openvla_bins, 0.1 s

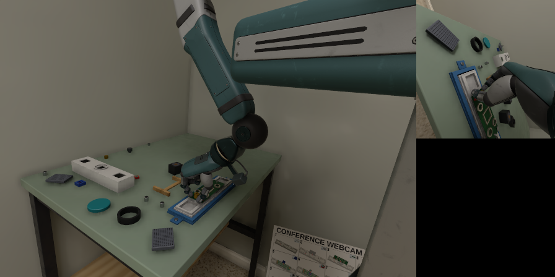R -33 149 567, -3 83 56, -98 -13 14, 3, tips 32 35 122, 15 62 125, 7 44 64. Base. Camera 1133, 8 -96 -26

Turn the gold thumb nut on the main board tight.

128 128 128 141 117 124 8 128 128 128 128 128 128 128 128 128 128 128 128
